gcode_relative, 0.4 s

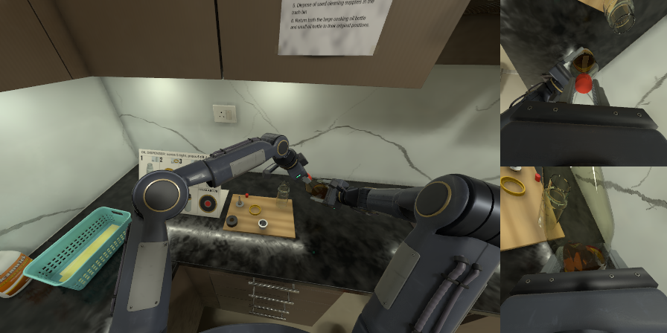R 585 -326 150, 76 37 -54, 65 -46 60, 74. L 538 -232 273, 23 -63 -74, 97 16 16, 31. Base. Camera 61 -6 679, 80 -3 -59, -4 -100 0

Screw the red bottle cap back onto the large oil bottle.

T1 G91 G1 X0.5 Y0.5 Z-0.6 A0.1 B0.1 C0.0 S71.1
T2 G91 G1 X0.0 Y0.3 Z0.8 A-1.5 B29.8 C34.1 S25.2
